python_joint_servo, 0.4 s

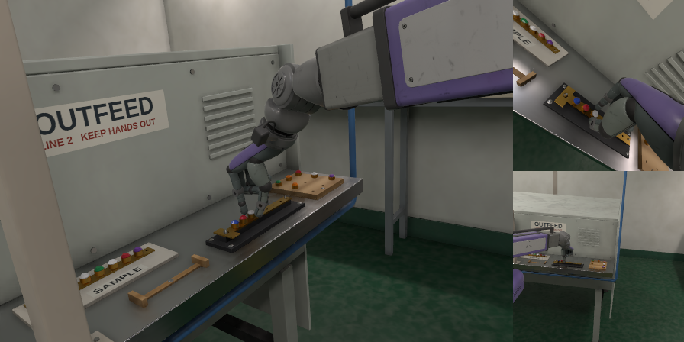R joints 23 80 87 17 -49 -30, 668 -207 39, -4 0 -100, 100 -1 -4, 2, tips 15 34 122, 15 68 123, 6 35 84, -9 30 76, -18 31 68. Torso joints 621. Base. Camera 245 286 294, 61 -74 -28, -79 -61 -9
arm.servo_j([0.406, 1.399, 0.087, 0.295, -0.851, -0.529])
arm.gripper.move(0.002)
arm.move_thumb(0.015, 0.034, 0.122)
arm.move_index(0.015, 0.068, 0.123)
arm.move_middle(0.006, 0.035, 0.084)
arm.move_ring(-0.009, 0.030, 0.076)
arm.move_little(-0.018, 0.031, 0.068)
torso.move(0.621)
base.move(0.000, 0.000, 0.000)

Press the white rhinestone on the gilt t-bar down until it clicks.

arm.servo_j([0.413, 1.416, 0.076, 0.295, -0.870, -0.530])
arm.gripper.move(0.008)
arm.move_thumb(0.015, 0.029, 0.122)
arm.move_index(0.015, 0.067, 0.123)
arm.move_middle(0.006, 0.037, 0.087)
arm.move_ring(-0.009, 0.031, 0.078)
arm.move_little(-0.018, 0.032, 0.069)
base.move(0.000, 0.000, 0.001)
